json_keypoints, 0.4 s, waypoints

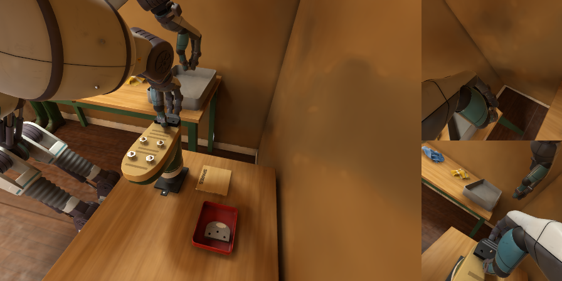R 544 -43 287, -1 0 -100, 16 99 0, 48, tips 21 23 153, 30 92 154, 6 91 154. L 582 158 388, 0 1 -100, -59 -81 -1, 7, tips 21 -42 153, 34 -68 155, 9 -71 155. Camera 699 -570 632, -2 77 -64, 100 6 5
{"right": {"points": [544.5, -42.5, 407.1, 538.3, -76.3, 287.2, 549.1, -8.9, 287.1], "thumb": [21.4, 23.0, 152.9], "index": [30.0, 91.8, 154.4], "middle": [5.7, 91.3, 154.2]}, "left": {"points": [581.7, 157.5, 507.6, 574.1, 147.5, 387.6, 589.8, 169.1, 387.7], "thumb": [21.2, -42.3, 152.9], "index": [34.1, -67.5, 154.7], "middle": [8.9, -71.3, 154.8]}}

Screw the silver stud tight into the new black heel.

{"right": {"points": [544.5, -42.9, 406.9, 538.5, -78.6, 286.9, 549.3, -6.8, 286.9], "thumb": [21.3, 20.3, 152.0], "index": [30.1, 94.4, 154.5], "middle": [5.7, 93.6, 154.1]}, "left": {"points": [582.7, 157.5, 507.7, 577.1, 150.3, 387.6, 588.8, 166.4, 387.8], "thumb": [23.2, -56.3, 147.9], "index": [32.4, -59.4, 151.4], "middle": [8.2, -64.0, 151.5]}}
